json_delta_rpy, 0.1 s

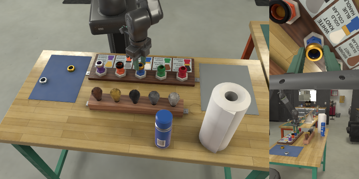R 481 113 850, 0 0 -100, -72 69 0, 35. Camera 1212 88 1566, -64 -1 -77, 6 100 -6

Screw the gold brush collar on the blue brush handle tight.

{"arm": {"position": {"x": 0.1, "y": 0.0, "z": 0.0}, "rotation": {"roll": 0.0, "pitch": 0.1, "yaw": -0.2}, "grip": 0.25}}
